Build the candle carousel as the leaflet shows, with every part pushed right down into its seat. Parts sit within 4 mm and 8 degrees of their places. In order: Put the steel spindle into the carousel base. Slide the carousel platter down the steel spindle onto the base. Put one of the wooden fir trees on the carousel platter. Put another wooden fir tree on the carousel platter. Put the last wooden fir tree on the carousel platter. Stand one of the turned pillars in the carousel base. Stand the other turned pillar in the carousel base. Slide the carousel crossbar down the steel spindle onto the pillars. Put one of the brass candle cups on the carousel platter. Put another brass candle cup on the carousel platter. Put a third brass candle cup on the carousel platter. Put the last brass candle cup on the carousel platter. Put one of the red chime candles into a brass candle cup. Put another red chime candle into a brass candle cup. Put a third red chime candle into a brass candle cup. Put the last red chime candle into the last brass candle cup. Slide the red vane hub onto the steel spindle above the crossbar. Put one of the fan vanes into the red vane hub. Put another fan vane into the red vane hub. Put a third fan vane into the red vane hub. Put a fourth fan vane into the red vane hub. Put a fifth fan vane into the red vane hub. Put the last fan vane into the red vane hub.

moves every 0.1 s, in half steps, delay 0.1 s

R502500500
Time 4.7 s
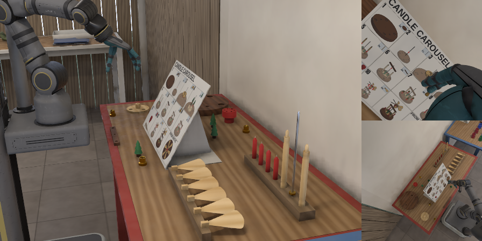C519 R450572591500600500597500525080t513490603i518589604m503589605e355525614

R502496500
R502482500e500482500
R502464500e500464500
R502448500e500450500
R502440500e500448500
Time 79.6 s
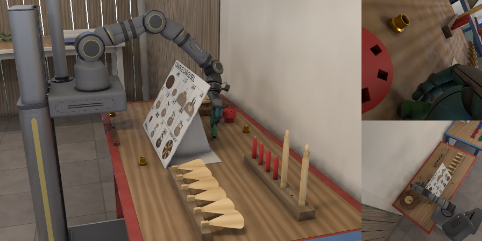C519 R531639642476597494525500403025t513520605i520558605m506558606e473543661

Rt500505500i500494500m500494500
Rt499500500i500499500m500494500
Rt500503499i499498499m500498499
Rt501507498i499496499m499498498
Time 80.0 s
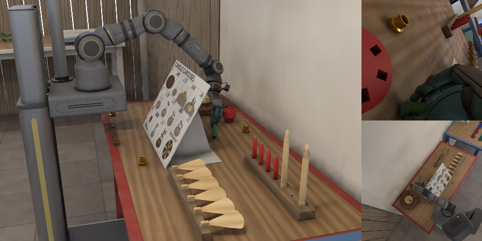C519 R531639642476597494525500403017t513522605i521553606m506551606e473543661

Rt501511497i499496499m499498498
Rt501510498
Ri499495499m500497499
R500498500m500496499
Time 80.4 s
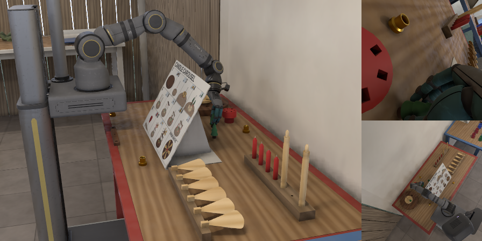C519 R531639642476597494525500403015t513524604i520553606m505552605e473543661

R500488500
R501476504
R506456517500498500500i499494498m500496498
R513442535500494500500t501509497
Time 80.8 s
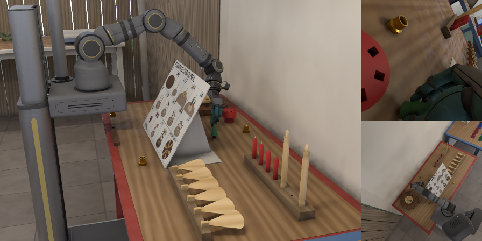C519 R531636643476597494525500403015t513524605i520553606m505552606e472541661

R520428556500484500500t501510497
R524418571500474500500e480466513
R525416583500464500500
R526418585500462500500
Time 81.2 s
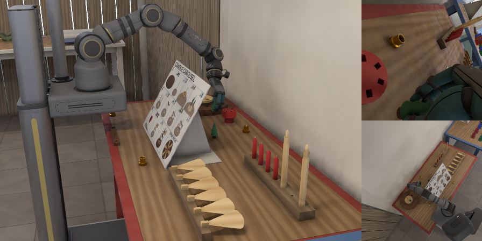C519 R534623654477597491536500407015t513524604i520553606m505551605e468535663

R524424588500460500500
R522430586500458500500t501511497
R520438586500458500500
R518446588500458500500i499494498m500495498
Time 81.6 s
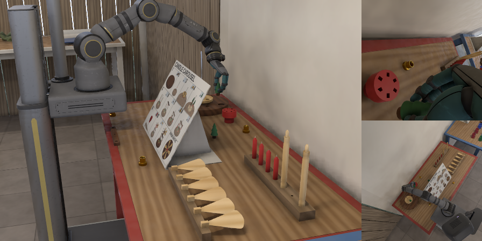C519 R538609670480597485559500419015t513524604i520553606m505552605e464531667

R514452591500458500500
R511458593502456500500
R505466596502456500500
R499476599500458500500
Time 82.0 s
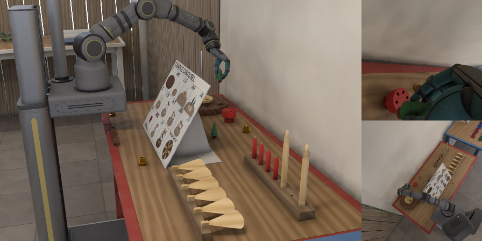C519 R541601686485597480578500438015t513524604i520552605m505551605e462530672

R487492601500458500500
R475506598500458500500
R459524586502458500500
R445542572500458500500
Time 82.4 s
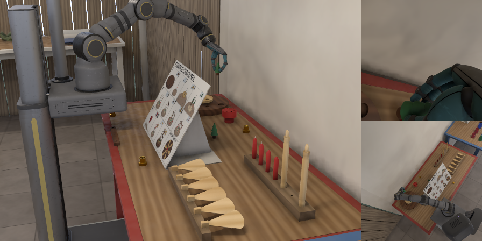C519 R538600705490597477592500461015t513524604i520552605m505551605e458531677

R437566555500460500500
R437582541500462500500
R449592523502466502500e489496510
R463588511502472502500e499508510
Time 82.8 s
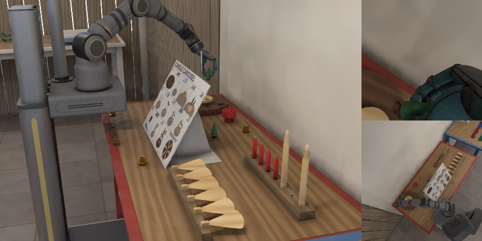C519 R527612715497597474599499486015t513524604i520552605m505551605e454528680

R480570503502480502500
R490548501500488500500
R498524498500494500500
hold
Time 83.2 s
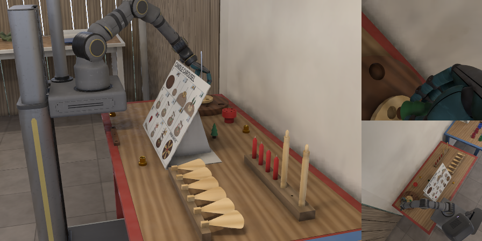C519 R523624716499597475600500498015t513524604i520552605m505551605e454530681

hold
hold
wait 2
R500500500
R500502500504500497500
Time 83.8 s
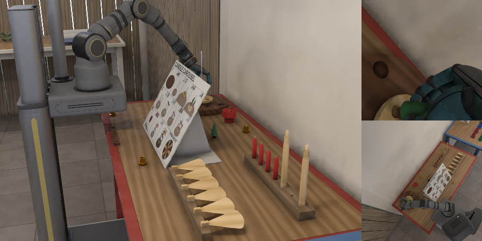C519 R523625716499597475600500498015t513524604i520552605m505551605e454531681

R500506500505500495500
R502506498505500495500
R502508498
R502508498502500498500
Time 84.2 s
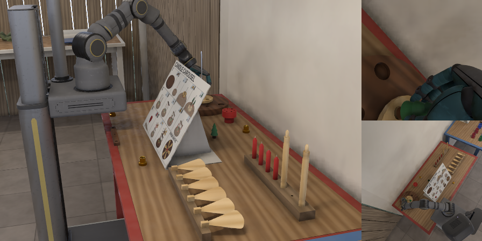C519 R524626716502597477600498498015t513524604i520552605m505551605e454531682

R502508498
R500506500
R500506500
R500506500
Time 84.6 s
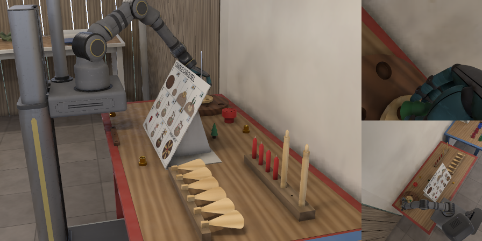C519 R524628716502597478600497498015t513524604i520552605m505551605e454531683

R500506498
R500504498
hold
hold
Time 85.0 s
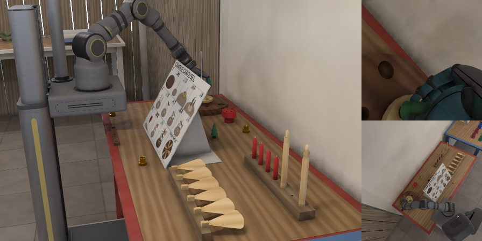C519 R524629716502597478600497498015t513524604i520552605m505551605e454532683

hold
Rt500506499i500497499m500498499
Rt501500500i500499500m500499500
R502498498t500499500i500501500m500501500
Rt500498500i500502500m500502500
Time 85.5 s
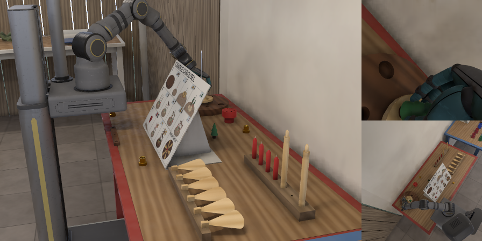C519 R524629716502597478600497498017t513523605i520553606m505552605e454532683

Rt500498500i500503500m500503500
Rt500498500i500503500m500503500
Rt500497500i500504500m500505500
Rt500499500
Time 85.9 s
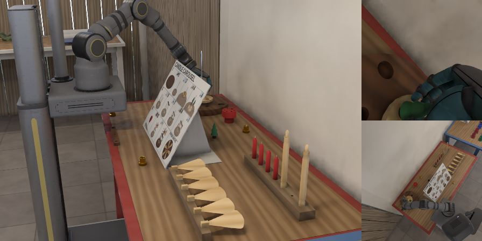C519 R524629716502597478600497498022t513521605i520557606m505555605e454532683

hold
hold
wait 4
R500486498t500496500i500504500m500505500
R500472498t500494500i500506500m500506500
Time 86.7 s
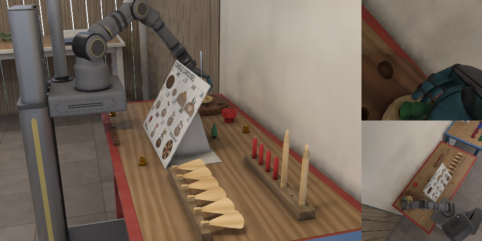C519 R524628716502597478600497498026t512520605i520559606m505559605e454532683

R500452498
R502438498
R502428498500502500500
R502420498500506500500
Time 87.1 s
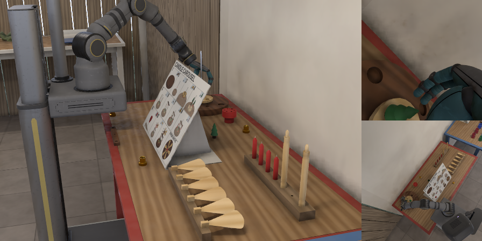C519 R524618716502597478600497498037t512515605i520564606m505564605e452526680

R502406500502514500500
R502392500504524501500
R506380499504532501500
R507376495504536501500
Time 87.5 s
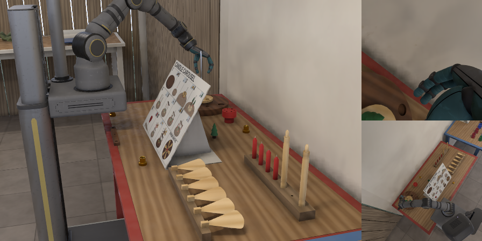C519 R524599716500598480599497485037t512514605i520564606m505564605e449520676

R511378490504538499500
R513384480504540499500
R514398458502540500500
R512416436502540500500
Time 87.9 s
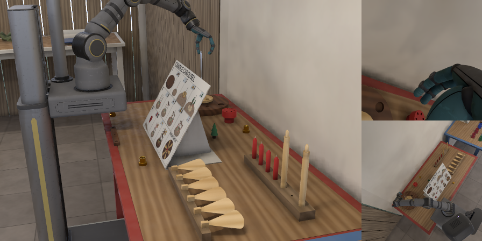C519 R526578713495598483592498461037t512514605i520564606m505564605e448518674

R509436416504540499500
R506452406504542497500
R502470397504542497500
R500486393504544497500
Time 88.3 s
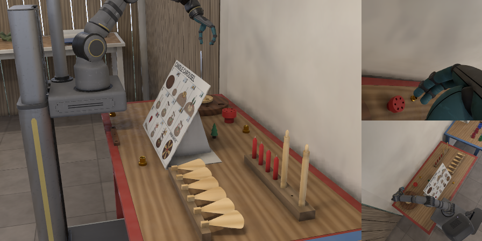C519 R527569700493599487581498441037t512514605i520564606m505564605e448515670

R499500391504544497500
R502510393502544498500
R502522395502544498500e506490469
R502530397502544498500
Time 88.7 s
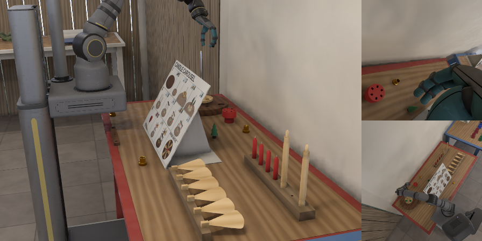C519 R527570678491599492559499419037t512514605i520564606m505564605e447510663

R501538401503544496500
R503544405501544496500
R504552407501544496500
R506558406501542496500
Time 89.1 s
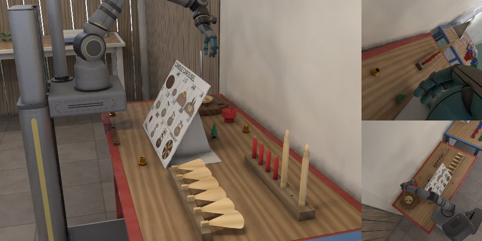C519 R528578660492600496534499406037t512514605i520564606m505564605e449510659

R504562407501542496500
R504564409501544496500
R504568411501544496500
R504572413501542496500
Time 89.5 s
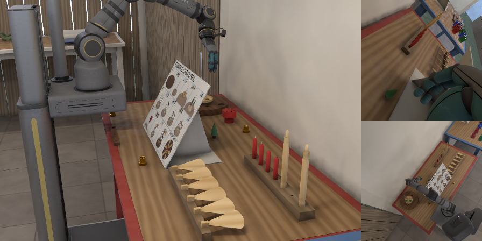C519 R529590644494600499506499400037t512514605i520564606m505564605e455514657

R504576411499540494500
R504580413499540494500
R505586415499540494500
R505592419499538496500
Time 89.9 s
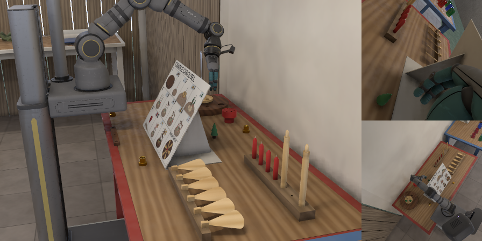C519 R530604628497600500480500402037t512514605i520564606m505564605e464522654

R505592429499534496500
R504588443499528496500
R501568464499518496500
R501546480500512498500
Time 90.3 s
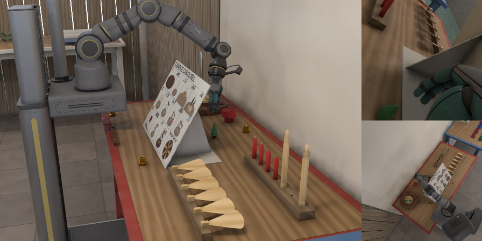C519 R531621617499600500462500407037t512514605i520564606m505564605e471533650

R501524494
hold
hold
R500498500
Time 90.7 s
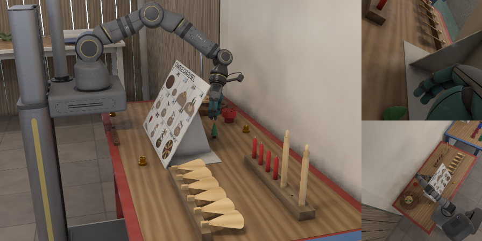C519 R531624616500600500460500408037t512514605i520564606m505564605e473536650

hold
R500500498
R497506494
R494516489
R492530485
R492544485t500504500i500496500m500497500
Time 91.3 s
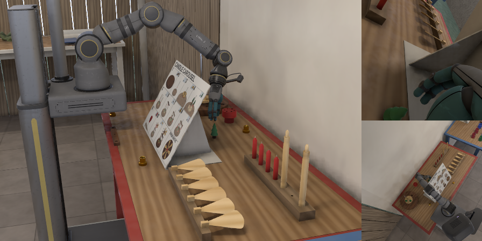C519 R530625615500600500460500408037t512514605i520564606m505564605e473537649

R494556489t500506500i500494500m500495500
R497558494t500503500i500497500m500497500
R500550498t500506499i499497499m500497499
R500536500t500502500i500498500m500498500e507522493
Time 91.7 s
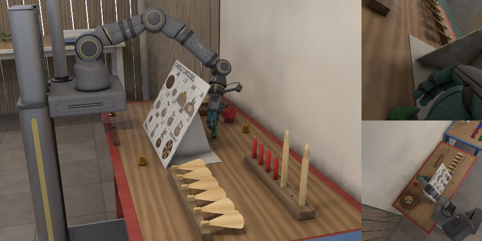C519 R529635613499600500460500408029t513519605i520560606m505560605e475543649

R500520500t500504499i500497499m500498499
Rt501506498i500496499m500497499
Rt500499500i499500500m500499500
Rt500500501i500499501m500499501
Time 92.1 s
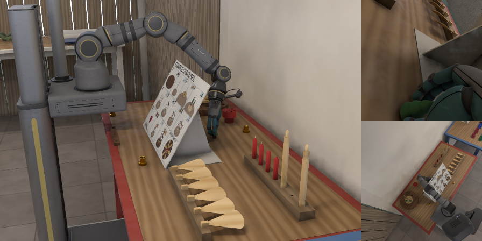C519 R529639613500600500460500408020t513524603i520556604m505558604e476544648

Rt500501501i500498501m500497501
Ri500496500m500496500
Rt500504500i500494500m500495500
Rt500499500i500499500m500495500
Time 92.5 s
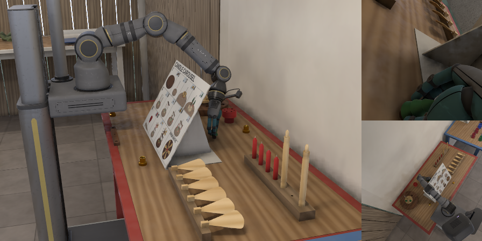C519 R529639613500600500460500408018t513524604i520555606m505555605e476544648

Rm500497500
Rt500505499i500498499m500499499
Rt501511497i499495498m500498498
R500498500t500507498i500497499m500500499
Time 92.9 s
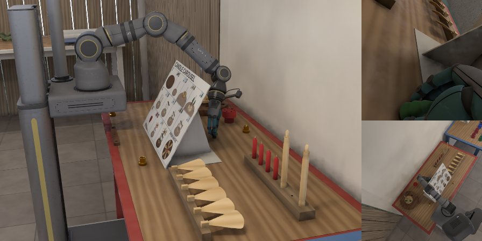C519 R529639613500600500460500408018t513523605i520554606m505553606e476544648

R500486500500498500500t500506498m500498499
R500472500500494500500t500506499i499496499m500497499
R501452504500484500500m500496499
R499436510500472500500t501506499
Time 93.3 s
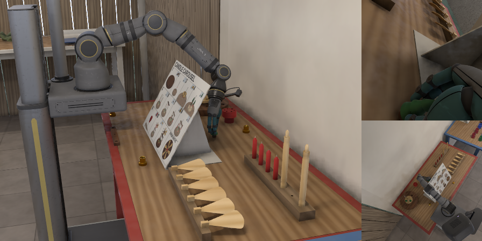C519 R529636613500600500462500407015t513526604i520553605m506553605e475540649

R500428518500462500500t501507498
R500426526500456500500t501508498i500496499
R501434534500456500500t501509497i499495499m499495498
R501440540500456500500
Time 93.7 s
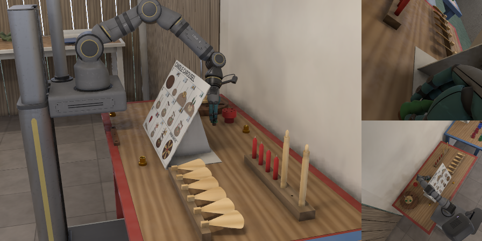C519 R529623617500600500486500401014t513526604i520553605m506553605e468527652

R502450544500456500500t501510498
R502454546500456500500
R500460548500456500500
R501464550500456500500
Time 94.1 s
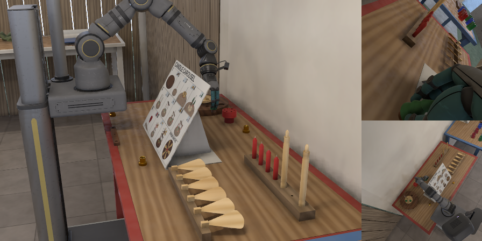C519 R530615624500600500510500401014t513526604i520553605m505553605e462520654

R501468550500456500500
R501470550500456502500
R500472548500456502500
R500472548500456500500
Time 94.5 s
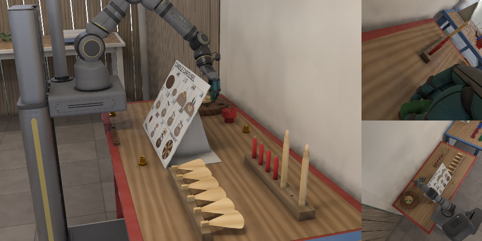C519 R529608635500600500541500409014t513526605i520553605m505553605e454512655

R500474548500456500500
R501474550500456500500
R500478548502456500500
R498480549502456500500
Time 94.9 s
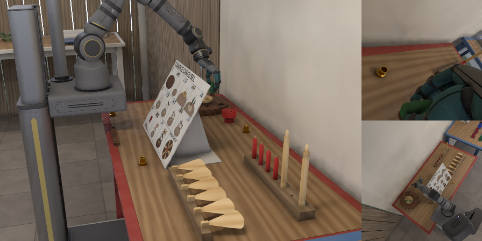C519 R529603644500600499565500424014t513526605i520553605m505553605e448508655

R498482549500456500500
R499484551500456500500
R499488553500454500500
R499494553502454500500
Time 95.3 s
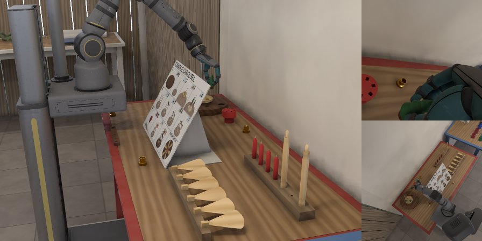C519 R529600653500600500584500445014t513526605i520553605m505553605e444505653

R501496550500456500500
R501500550500456500500t500509497i500494498
R501502552500456500500
R499504553502456500500
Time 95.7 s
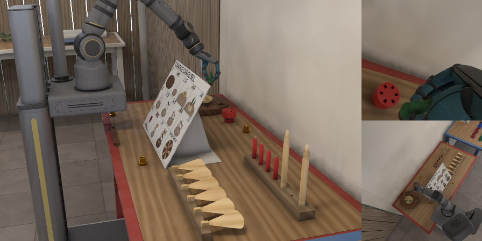C519 R529600663500600499596499471013t513526604i520552605m505553605e443505653

R499506553502456500500
R499508553502456502500
R501512552500456502500
R501514552500456500500
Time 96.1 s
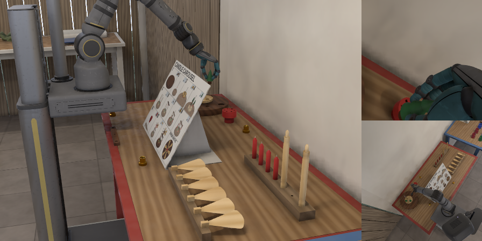C519 R528601673500600500600500499013t512526604i521552605m505553605e445505651

R501516554500456500500
R499518555502454500500
R501520554502454500500
R501524554502456500500
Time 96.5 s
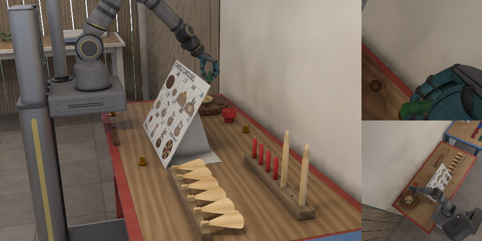C519 R528604683500600499596500528013t512526604i521552605m505553605e450508647

R502530556502456500500
R500536557500456500500
R501542554502456500500
R501550550502456500500
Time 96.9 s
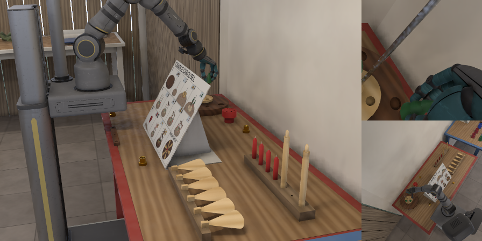C519 R528610694500600499584500553013t512526604i521552605m505553605e459515642

R502558542502458500500
R500564532500460500500
R499556520500470500500
R499542510502480500500
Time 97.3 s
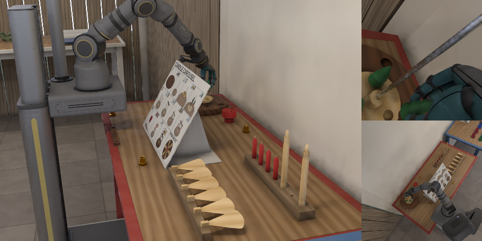C519 R529619701501600499570500572013t512526604i521552605m505553605e467525637

R500522502502490500500
R500508500
hold
hold
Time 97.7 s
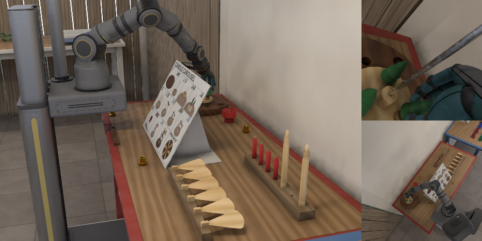C519 R529625702501600500563500578013t512526604i521552605m505553605e471531634

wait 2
R498500498
R498504498502498498500
R498506500t502509497m501494497
R498508500503500496500
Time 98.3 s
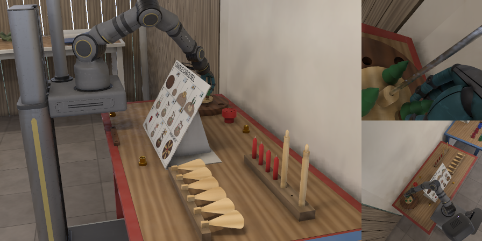C519 R528625702502600501562499578013t512526604i521552605m505553605e471531634

R498508500
R500508500
R500508498
R500508498
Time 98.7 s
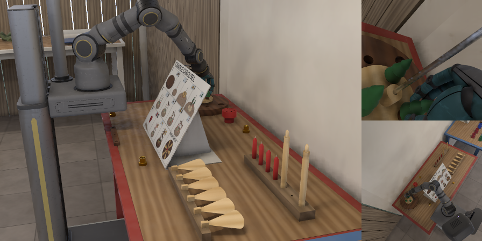C519 R528627702503600502562497578013t513526604i521552605m506553605e471531636

R500508498
R500510500
R500498500
hold
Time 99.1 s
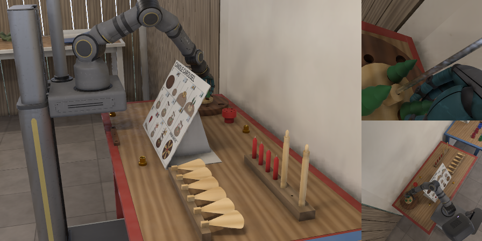C519 R528627702503600502562496578014t513525604i521551605m506552604e471531636

hold
hold
hold
hold
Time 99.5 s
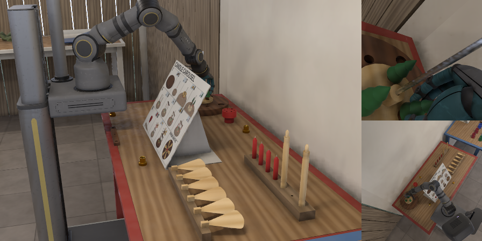C519 R528627702503600502562497578013t513526604i521551605m506552605e471531636

R502496498
R502492498
hold
hold
hold
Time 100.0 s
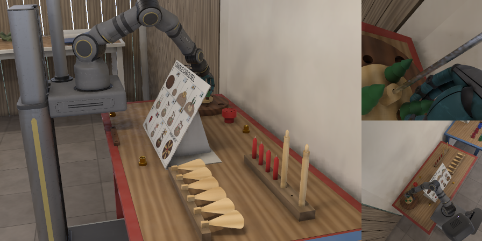C519 R528626702503600502562497578014t513526604i521551605m506552605e471531635

hold
hold
R500502500498500498500
R500502502497500496500
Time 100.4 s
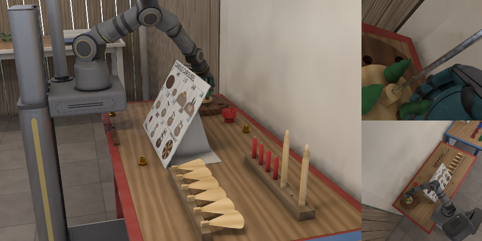C519 R528626702503600502562497578014t513526604i521551605m506553605e470531636

R500504502
R500506500
R500508498
R500508498
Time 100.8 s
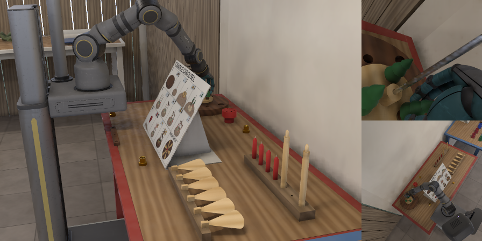C519 R528627702504600501562497578014t513526604i521551605m506553605e470530638

R500508498
R500506500
hold
hold
